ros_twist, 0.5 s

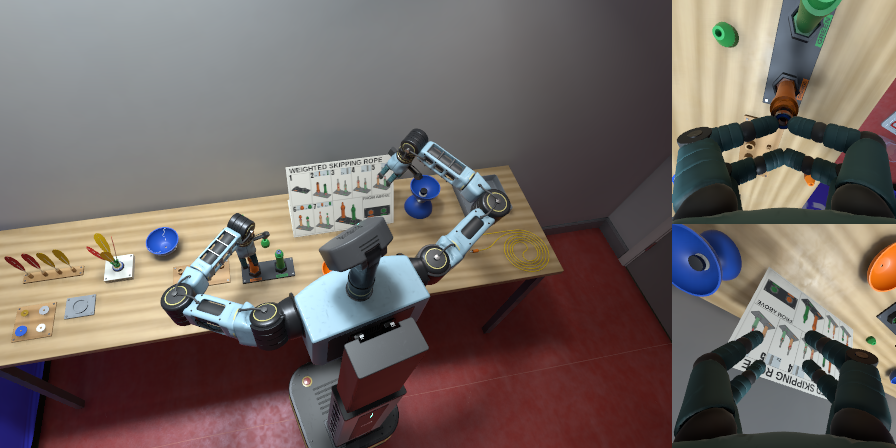R 492 -345 322, 24 10 -97, -39 92 0, 42, tips 19 -29 131, 19 29 131, -19 29 131, -19 -29 131. L 465 220 135, 4 5 -100, -100 -5 -4, 7, tips 19 11 108, 19 -12 109, -19 -5 108, -19 5 108. Base. Camera -336 275 1541, 49 -25 -84, -39 -92 4

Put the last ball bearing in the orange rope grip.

right_twist: {linear: {x: 0.000, y: 0.000, z: 0.000}, angular: {x: 0.00, y: 0.00, z: 0.00}}
right_gripper: {position: 0.042}
right_thumb: {thumb_x: 0.000, thumb_y: 0.000, thumb_z: 0.000}
right_index: {index_x: 0.000, index_y: 0.000, index_z: 0.000}
right_middle: {middle_x: 0.000, middle_y: 0.000, middle_z: 0.000}
right_ring: {ring_x: 0.000, ring_y: 0.000, ring_z: 0.000}
left_twist: {linear: {x: 0.000, y: 0.000, z: -0.009}, angular: {x: -0.01, y: 0.00, z: 0.00}}
left_gripper: {position: 0.000}
left_thumb: {thumb_x: 0.000, thumb_y: 0.000, thumb_z: 0.000}
left_index: {index_x: 0.000, index_y: 0.000, index_z: 0.000}
left_middle: {middle_x: 0.000, middle_y: 0.000, middle_z: 0.000}
left_ring: {ring_x: 0.000, ring_y: 0.000, ring_z: 0.000}
cmd_vel: {linear: {x: 0.000, y: 0.000}, angular: {z: 0.000}}
